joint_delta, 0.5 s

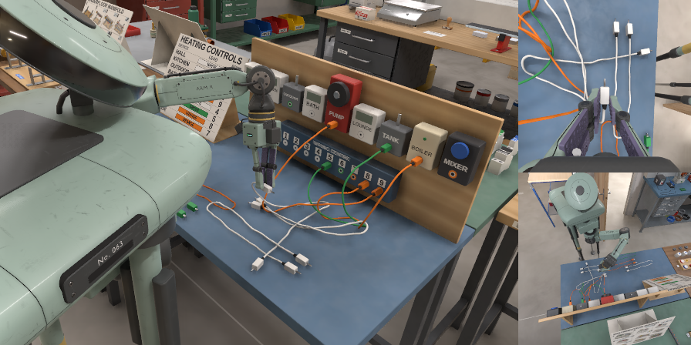R joints -54 110 71 110 -133 -96 44, 589 -94 965, -24 -20 -95, -93 32 16, 14. Torso joints 572. Base. Camera -258 -466 1558, 78 35 -52, 44 -90 5

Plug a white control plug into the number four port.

R516490536392544555196486 B500500500
